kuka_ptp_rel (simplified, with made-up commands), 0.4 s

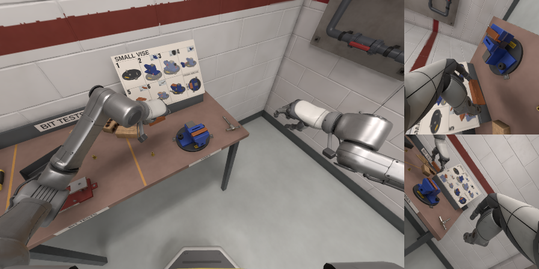R joints 7 77 -28 131 23 -21 29, 565 -299 223, 54 13 -83, 57 68 47, 23, tips 14 23 134, 17 79 135, 7 47 80, -11 43 71. L joints 29 35 -15 113 -148 76 154, 639 185 166, 46 32 -83, -62 79 -3, 45, tips 12 -9 134, 17 -92 135, 7 -48 68, -11 -46 60. Torso joints 729. Base. Camera 132 -2 660, 65 0 -76, -1 -100 0

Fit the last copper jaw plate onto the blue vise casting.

R: PTP_REL {A1 0.01, A2 0.08, A3 0.05, A4 0.06, A5 0.04, A6 -0.02, A7 0.05}
R: GRIP(22.9)
L: PTP_REL {A1 4.95, A2 -7.77, A3 -6.64, A4 0.33, A5 -5.84, A6 4.00, A7 3.68}
L: GRIP(29.7)
L: SET_thumb({thumb_x 1.2, thumb_y -0.4, thumb_z -0.4})
